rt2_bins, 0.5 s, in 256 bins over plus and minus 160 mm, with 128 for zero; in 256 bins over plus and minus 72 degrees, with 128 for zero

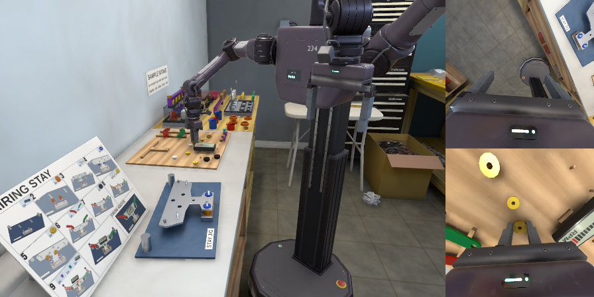R 207 -575 885, 0 0 -100, 18 98 0, 28. L 460 302 1248, 0 0 -100, 0 -100 0, 110. Base. Camera 1055 595 1441, -61 -69 -39, -74 67 -2

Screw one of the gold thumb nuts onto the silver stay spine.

0 129 129 142 128 128 128 255 128 128 128 128 128 128 0 128 128 128
